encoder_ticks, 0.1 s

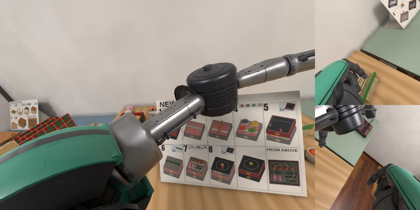R joints 154 28 -106 106 102 -105 110, 450 -96 315, -1 -2 -100, 72 -70 1, 41, tips 15 8 124, 15 85 126, 6 44 74, -10 40 66, -21 39 60. L joints 111 2 -82 53 59 -82 73, 694 -36 223, 8 -14 -99, -94 -34 -3, 48, tips 15 -4 124, 15 -90 126, 6 -44 74, -10 -40 66, -21 -39 59. Torso joints 187. Base. Head 56 23. Camera 140 77 439, 42 77 -48, 82 -55 -16
3803,2367,836,3250,3212,854,3298,41,15,8,124,15,85,126,6,44,74,-10,40,66,-21,39,60,3316,2072,1116,2651,2718,1114,2878,48,15,-4,124,15,-90,126,6,-44,74,-10,-40,66,-21,-39,59,187,0,0,2048,2689,2308

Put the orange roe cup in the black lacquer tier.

3803,2367,837,3250,3212,854,3298,40,15,9,124,15,85,126,6,44,74,-10,40,66,-21,39,59,3281,2048,1080,2632,2696,1107,2825,48,15,-3,124,15,-90,126,6,-44,74,-10,-40,66,-21,-39,59,187,0,0,2048,2689,2308
